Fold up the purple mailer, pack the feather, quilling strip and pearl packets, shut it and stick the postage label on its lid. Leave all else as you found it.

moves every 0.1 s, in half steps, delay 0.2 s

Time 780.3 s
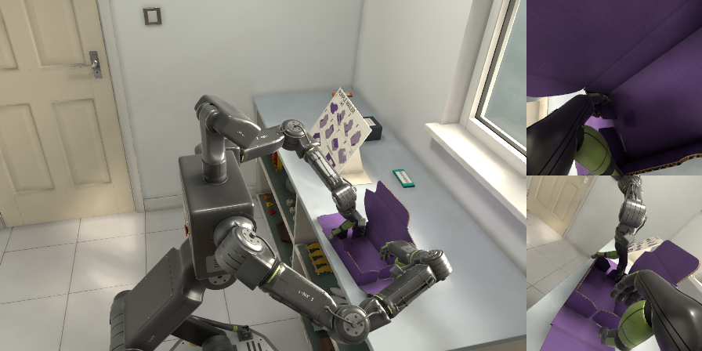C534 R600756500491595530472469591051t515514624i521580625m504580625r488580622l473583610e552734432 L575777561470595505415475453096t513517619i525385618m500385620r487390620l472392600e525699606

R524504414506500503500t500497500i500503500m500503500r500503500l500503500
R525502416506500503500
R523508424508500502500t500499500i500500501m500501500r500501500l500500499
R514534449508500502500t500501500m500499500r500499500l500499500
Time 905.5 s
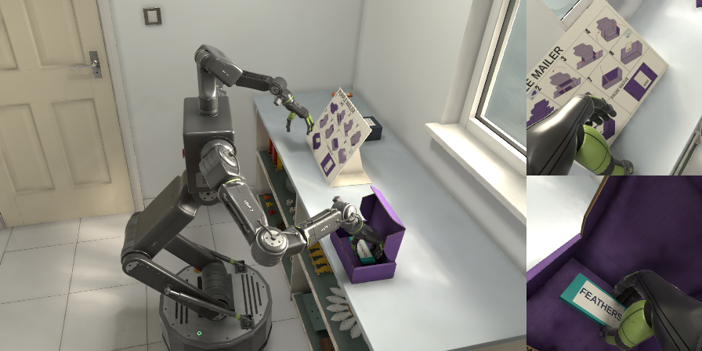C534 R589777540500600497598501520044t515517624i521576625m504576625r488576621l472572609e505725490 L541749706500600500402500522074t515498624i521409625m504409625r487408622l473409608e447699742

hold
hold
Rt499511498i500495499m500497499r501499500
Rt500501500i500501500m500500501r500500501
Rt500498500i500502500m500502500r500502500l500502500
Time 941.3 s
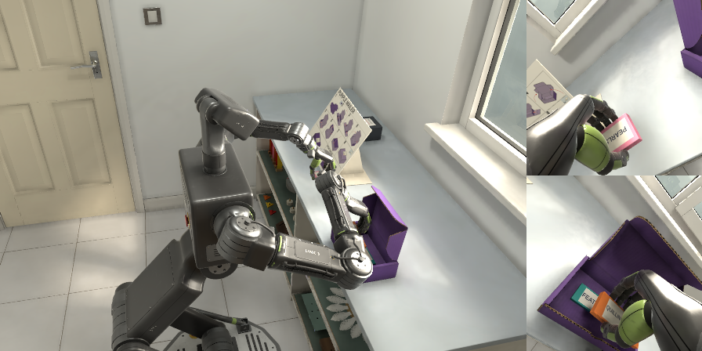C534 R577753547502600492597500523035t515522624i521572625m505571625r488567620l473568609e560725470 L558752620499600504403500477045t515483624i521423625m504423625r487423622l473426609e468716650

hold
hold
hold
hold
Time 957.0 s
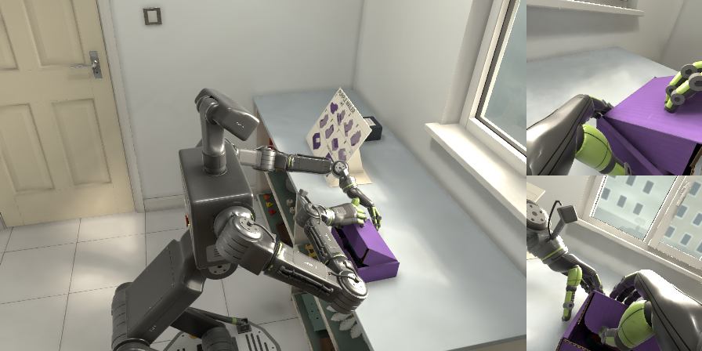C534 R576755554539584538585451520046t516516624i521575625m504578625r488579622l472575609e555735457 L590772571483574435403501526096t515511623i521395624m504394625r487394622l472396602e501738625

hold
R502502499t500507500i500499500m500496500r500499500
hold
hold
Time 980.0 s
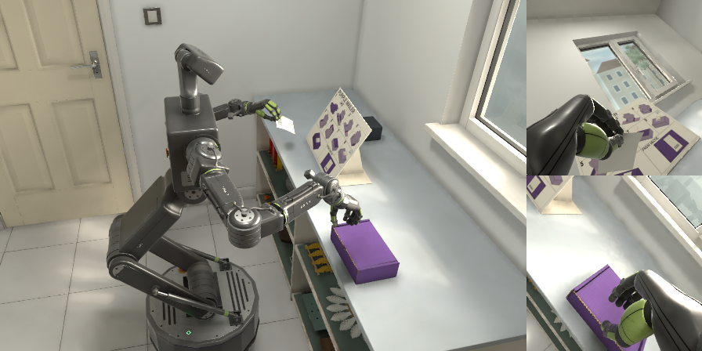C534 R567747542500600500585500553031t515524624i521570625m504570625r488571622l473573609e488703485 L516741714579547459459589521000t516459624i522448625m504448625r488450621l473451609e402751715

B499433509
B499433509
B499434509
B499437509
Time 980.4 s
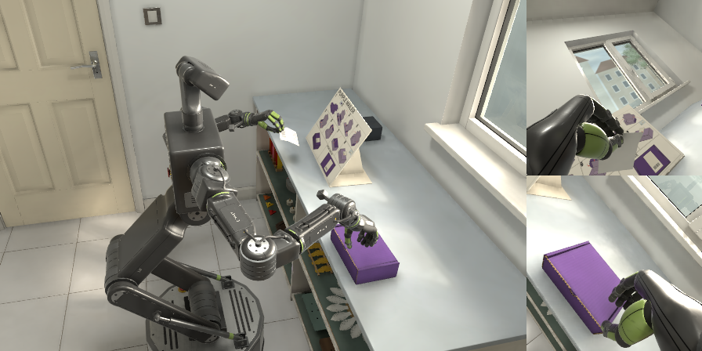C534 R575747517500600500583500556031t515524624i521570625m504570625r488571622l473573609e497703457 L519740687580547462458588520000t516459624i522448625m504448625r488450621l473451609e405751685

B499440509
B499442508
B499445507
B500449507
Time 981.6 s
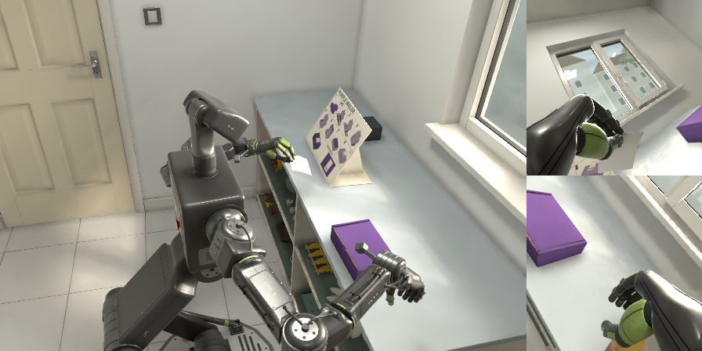C534 R594747463500600500579500561031t515524624i521570625m504570625r488571622l473573609e521703397 L528740630582547467457588518000t516459624i522448625m504448625r488450621l473451609e415751619

hold
hold
hold
hold
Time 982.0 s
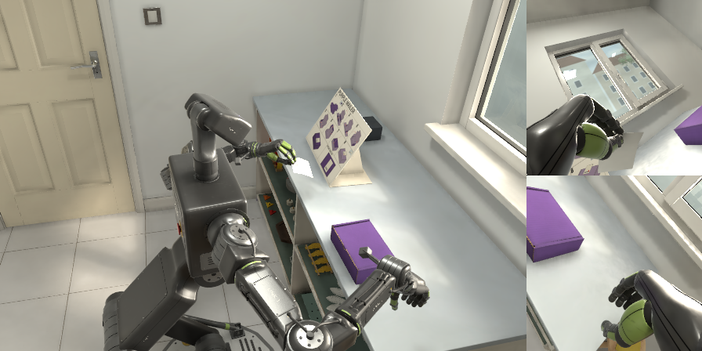C534 R595747461500600500579500561031t515524624i521570625m504570625r488571622l473573609e523703393 L529740627582547467457588518000t516459624i522448625m504448625r488450621l473451609e416751614

hold
hold
R511504546491472496500 L522496461495500498500
R520508596484444491500 L543494424489502497500
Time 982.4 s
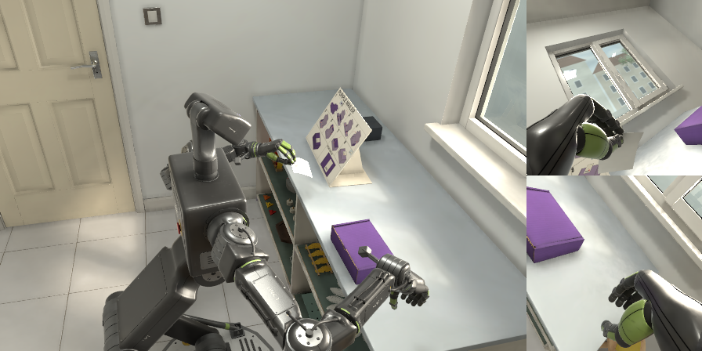C534 R595747461500600500579500561031t515524624i521570625m504570625r488571622l473573609e523703393 L528741627582547467457589517000t516459624i522448625m504448625r488450621l473451609e416751614

R526510616481434490500 L554496414489502497500e519520490
R527510613481434490500 L553496413489502497500e523518492
R524510612481432490500 L550494412486502496500e531524490
R520510609481434490500 L549492410486500496500e537526489
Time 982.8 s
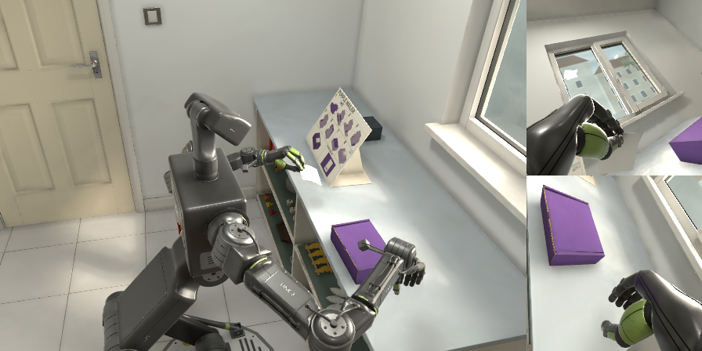C534 R600749480508599490550505587031t515524624i521570625m504570625r488571622l472573609e536707404 L538740612582543463459590512000t516459624i522448625m504448625r488450621l473451609e419754612

R519508608481434490500 L549494410488500495500e541526487
R520506601481438490500 L549496410488502495500
R513504561489462492500 L549500410488502495500
R501500520 L549502410489502497500
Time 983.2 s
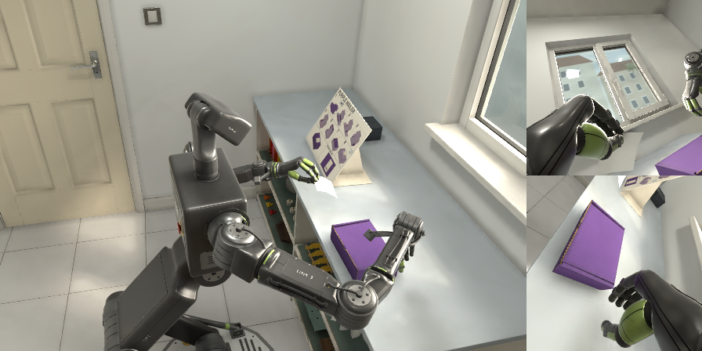C534 R606751504522596482502518598031t515524624i521570625m504570625r488571622l472573609e553710427 L549739592583536458462592503000t516459624i522448625m504448625r488450621l473451609e426760610

L547504406489502497500
L547506406488502495500e559536450
R498498496500500500500 L549510410488502495500
L550514412489502497500
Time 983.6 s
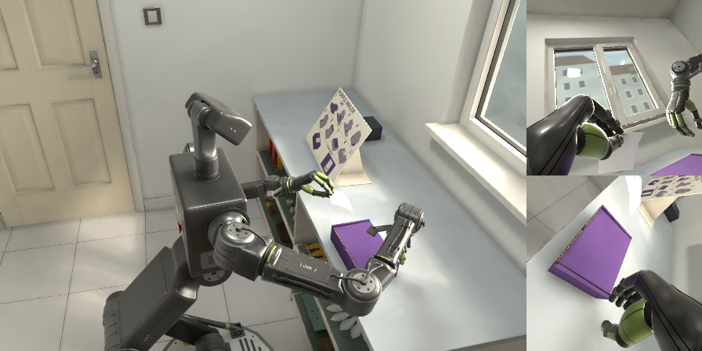C534 R607752509526595482492521597031t515524624i521570625m504570625r488571622l472573609e557710435 L560740572583530454464593495000t516459624i522448625m504448625r488450621l473451609e439767603

L548514413489500497500
L548514413489500497500
L548514413489502497500e550516394
L544512417489502497500e543506399
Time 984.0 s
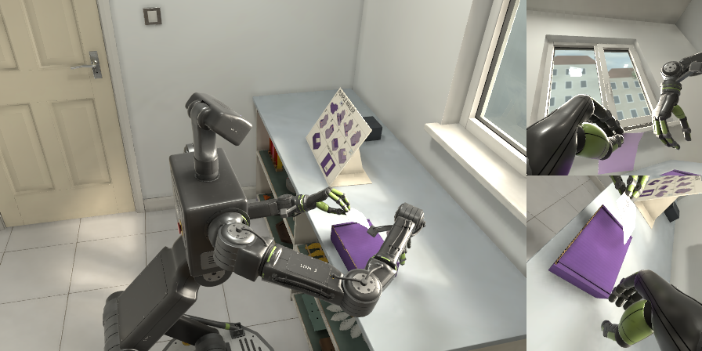C534 R607752509526595482492521597031t515524624i521570625m504570625r488571622l472573609e557710435 L572743553584523451467594487000t516459624i522448625m504448625r488450621l473451609e451775586

R498498501 L525504450492500498500
L506500486
hold
hold
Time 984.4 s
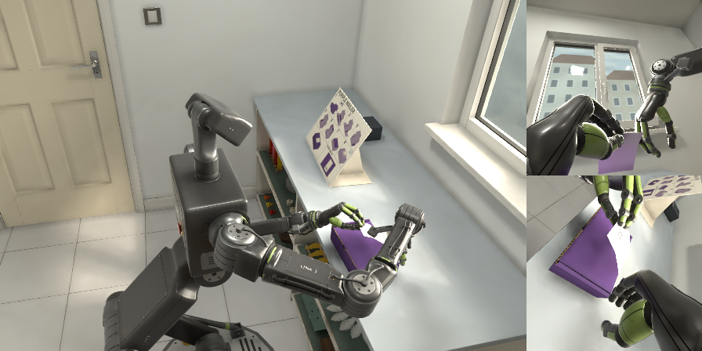C534 R607752508526595482492521597031t515524624i521570625m504570625r488571622l472573609e557710435 L580745538584518449469593481000t516459624i522448625m504448625r488450621l473451609e460777565

hold
hold
L499510503e501500502
L502524504500502500500e501500502
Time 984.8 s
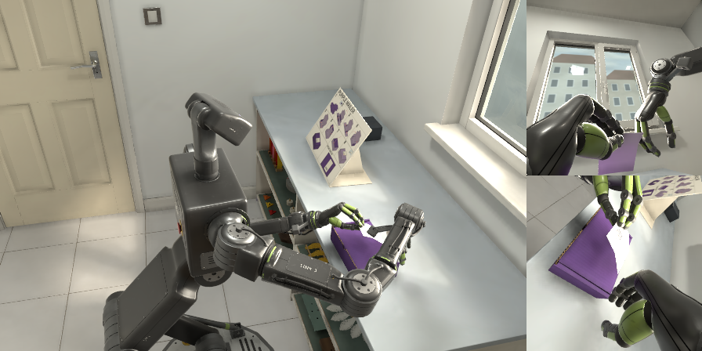C534 R607752509526595482492521597031t515524624i521570625m504570625r488571622l472573609e557710435 L580745538584518449468593481000t516459624i522448625m504448625r488450621l473451609e460777565

L503530505e502500499
L502528504e502500499
L499528503e497500499
R497498506 L495528503501500497500e497500499
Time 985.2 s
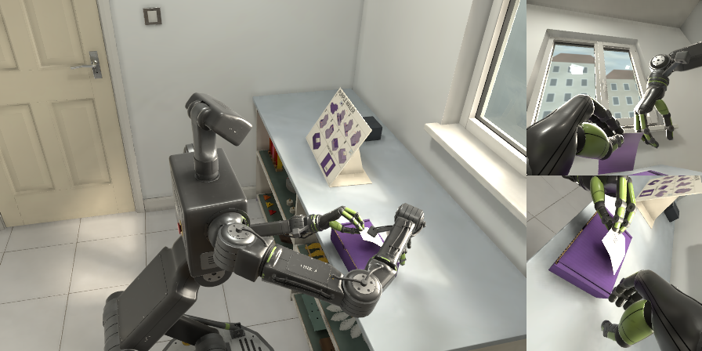C534 R607752509526595482492521597031t515524624i521570625m504570625r488571622l472573609e557710435 L580751539583518448468593482000t516459624i522448625m504448625r488450621l473451609e460777565

R490504533 L491528500e495500498
R483512561 L488528499500500496500e492502498
R479516575 L486526499502500495500e493502499
R477516576 L486524499502500495500e492500502
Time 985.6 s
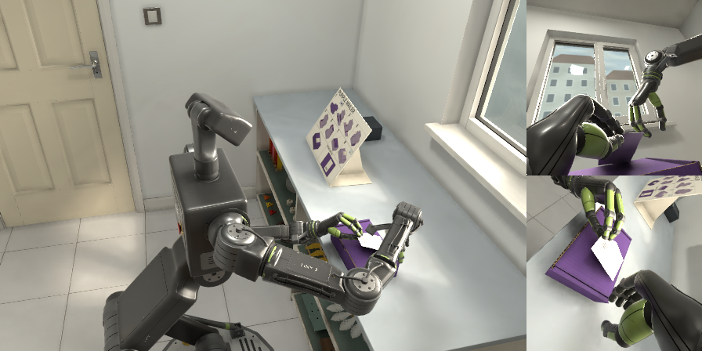C534 R606753513526595482492521597031t515524624i521570625m504570625r488571622l472573609e557710437 L579757539584517448470594482000t516459624i522448625m504448625r488450621l473451609e459777565

R478518573 L490514499e496500502
R479520566 L495502498e498500501
R485512540
hold
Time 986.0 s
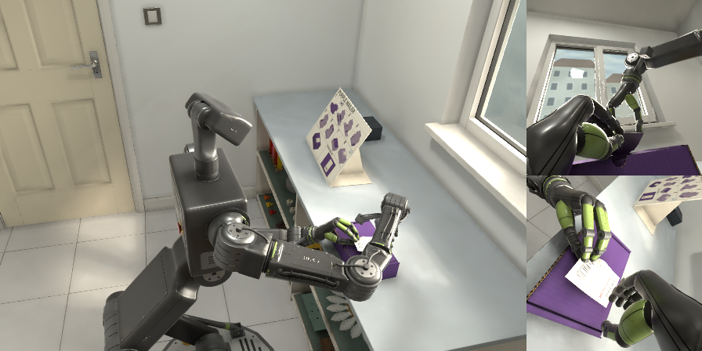C534 R602757530525595482492521597031t515524624i521570625m504570625r488571622l472573609e560712449 L577761539584515448473595483000t516459624i522448625m504448625r488450621l473451609e457777565

R498498501
hold
Lt501493498m501503499
R496502502 L496498500499496498500
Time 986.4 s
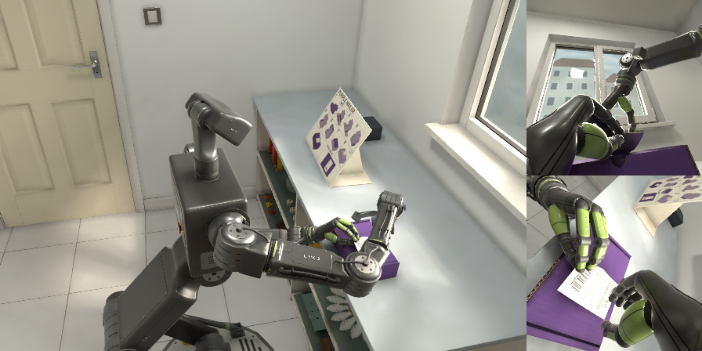C534 R601759533526595482492521597031t515524624i521570625m504570625r488571622l472573609e560713453 L577761538584515448473595483000t516459624i522448625m504448625r488450621l473451609e457777565

R496506505 L492498498500492500500e491500487
R496508505 L491498496500490500500e487500489
R495506503 L489498497502492499500e488500486
R496502502 Le493500488
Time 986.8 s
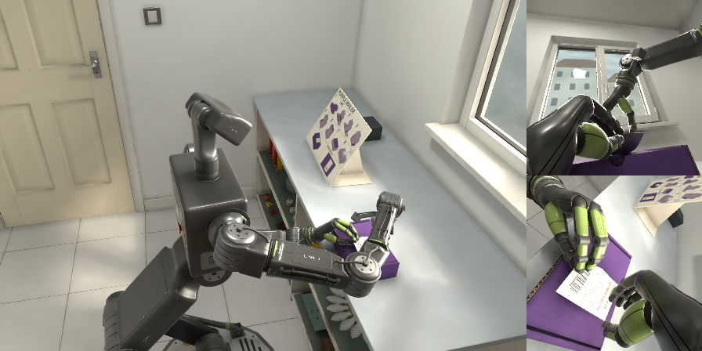C534 R601760534525595482492521597031t515524624i521570625m504570625r488571622l472573609e560713453 L577761538586515451473595482000t516459624i522449625m504448625r488450621l473451609e456777563

L498498501500498500500
R498498501
hold
hold
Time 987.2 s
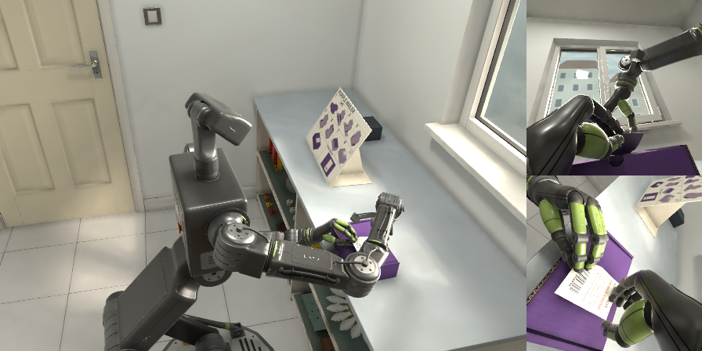C534 R601761534525595482492521597031t515524624i521570625m504570625r488571622l472573609e560714454 L576761538588515454474595481000t516459624i522449625m504448625r488450621l473451609e454777561

L497498499
L496498497
R497496499
hold
hold
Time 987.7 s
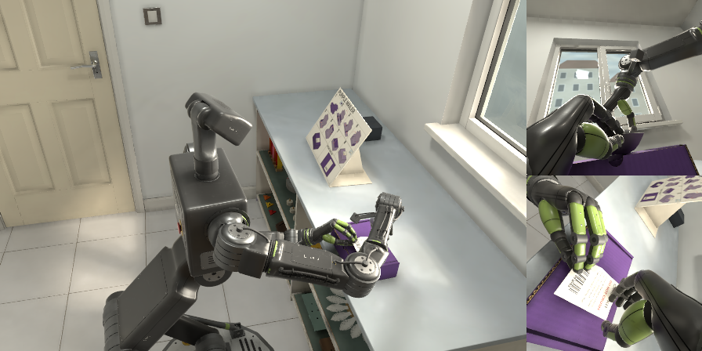C534 R600761534525595482492521597031t515524624i521570625m504570625r488571622l472573609e560714454 L576761538588515454474595481000t516459624i522449625m504448625r488450621l473451609e454777560

hold
R496504502
R497512504
R496516502
R498514501
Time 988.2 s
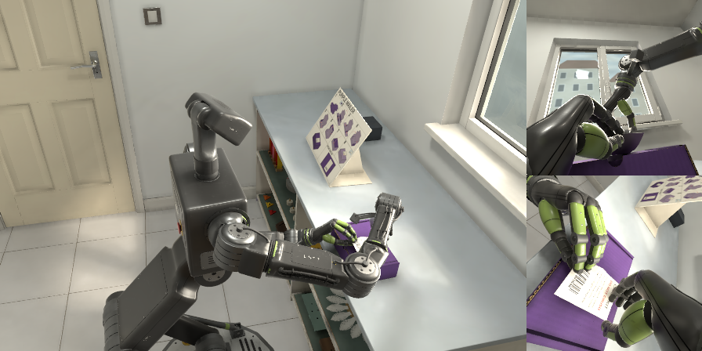C534 R600762534525595482492521597031t515524624i521570625m504570625r488571622l472573609e560714454 L576761538588515454474595481000t516459624i522449625m504448625r488450621l473451609e454777560

hold
Ri500502501
Ri500503501
Ri500504501
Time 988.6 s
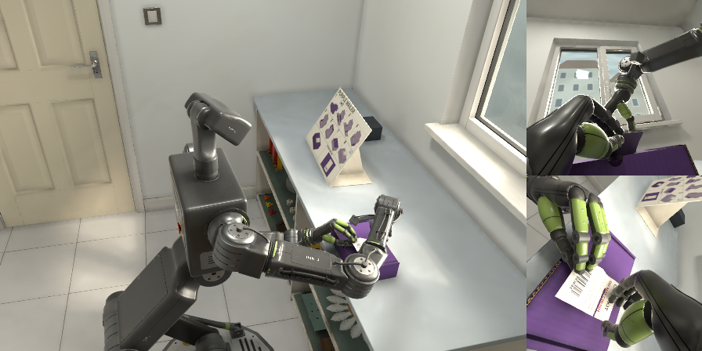C534 R600763535526595482492520598030t515524624i521567625m504570625r488571622l472573609e560715454 L576761538588515454474595481000t515459624i522449625m504448625r488450621l473451609e454777560

hold
Ri500505501 Lt502492497m500502499
Lt501494498i499505498
Ri501506502 L497496499t500498499i500502499m500501499e500502509
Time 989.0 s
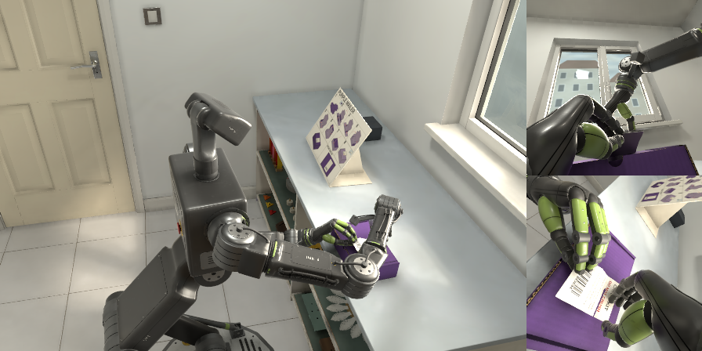C534 R600763535526595483492520598030t515524624i521567625m504570625r488571622l472573609e560715454 L576761538588515454474595481000t515459624i522449625m504448625r488450621l473451609e454777560

Lt500501500i500499500m500499500r500499500l500499500e500502513
Ri501507502 L498496501t500503500i500497500m500496500r500496500l500496500
L498496501t500501500i500499500m500498500r500498500l500498500e500500509
Ri500508501 L498496501t500502500i500497500m500497500r500497500l500497500e500500509
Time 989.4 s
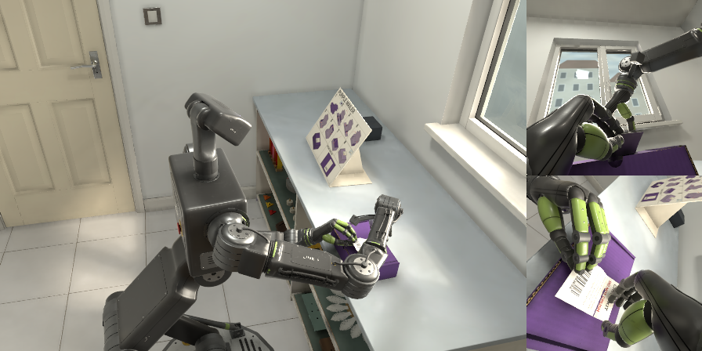C534 R600763535526595483492520598030t515524624i521567625m504570625r488571622l472573609e560715454 L576761538588515454474595481000t515461624i522448625m504447625r488450621l473450609e454777562

L500496500t500506500i500494500m500494500r500493500l500492500e500500504
Ri500508501 L500496500t500507500i500494500r500492501
Ri500508501 L497496499t501507500l500493500
Ri500509501 L488496502i500498500l499495500
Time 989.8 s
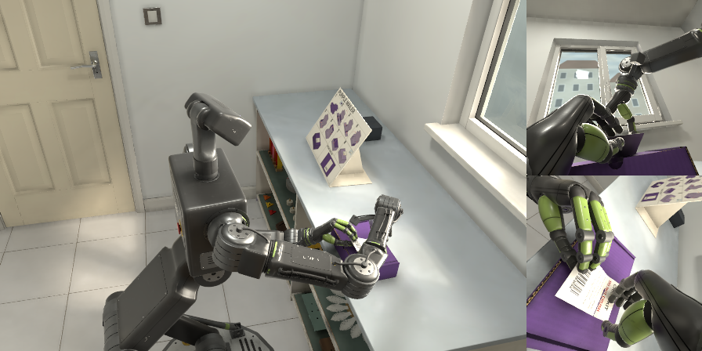C534 R600763534526595483492520598030t515524624i521568625m504570625r488571622l472573609e560715454 L576761538588515454474595481008t515465624i522443625m504442625r488443621l473443609e454777563

L478496505
L472494506t502499500e474500494
Ri500508501 L469494505t503499500i499498500m500498500r500498500l500498500
R498510496 L471494504t503498499
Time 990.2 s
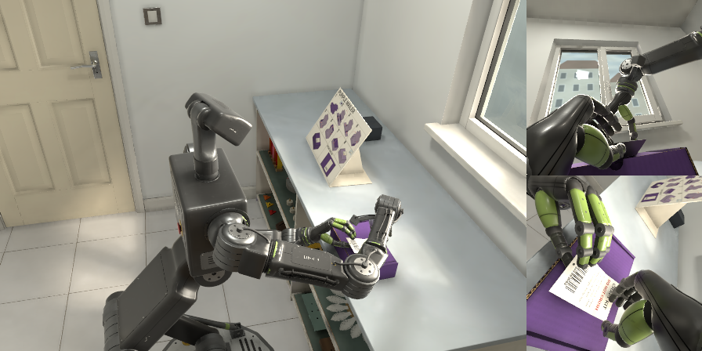C534 R600763535525595483492520598031t515524624i521570625m504570625r488571622l472573609e560715454 L573760538588515454474595482018t513473625i522440625m504439625r488440622l472437609e452777564

L471494509t504499499i500496500m500496500r500496500l500496500
R501510497497502499500 L467486520t504499499
L465476532499502503500t502503500i500495501m500496501r500495500l500496500
Ri501505501 L467472536m500497500
